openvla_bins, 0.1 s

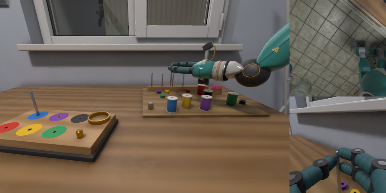R 109 -109 487, -72 -21 66, 69 -26 67, 0, tips 0 -9 145, 12 8 146, -12 8 146. L -467 -244 -171, 0 94 34, 83 -19 53, 126, tips 0 75 145, 12 -74 147, -12 -74 147. Base. Head -34 20. Camera 192, 0 -94 -34

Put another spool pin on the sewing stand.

113 132 117 129 124 126 1 128 128 128 128 128 128 128 128 128 128 128 128 128 128 128 255 128 128 128 128 128 128 128 128 128 128 128 128 128 128
